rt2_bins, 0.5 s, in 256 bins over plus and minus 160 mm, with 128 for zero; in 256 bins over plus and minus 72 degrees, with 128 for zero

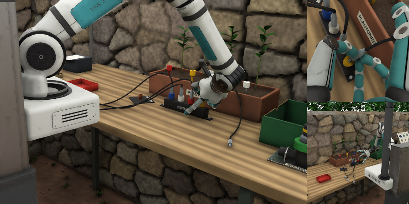R 663 -59 81, 44 73 -52, 59 -68 -44, 9, tips 0 -14 133, 89 -29 145, 9 8 132, -4 11 133, -89 -29 145. Base. Camera -331 -832 476, 65 69 -33, 73 -68 4

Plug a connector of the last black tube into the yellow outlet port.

0 124 127 129 128 128 128 255 128 128 128 128 128 128 128 128 128 128 128 128 128 128 128 128 128 128
